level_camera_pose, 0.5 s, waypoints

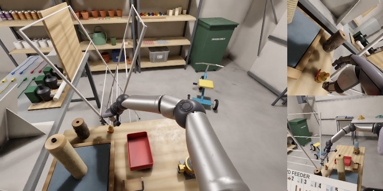R -184 578 431, 0 100 -1, -97 0 26, 46, tips 13 10 104, 20 69 106, 5 69 106, -9 34 55. Base. Camera 652, 0 66 75, 100 0 0
R454644358500600499403500526046t500500500i500500500m500500500r500500500 B500500500

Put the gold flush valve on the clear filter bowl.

R454655358500600500404500527044t500501500i500499500m500499500
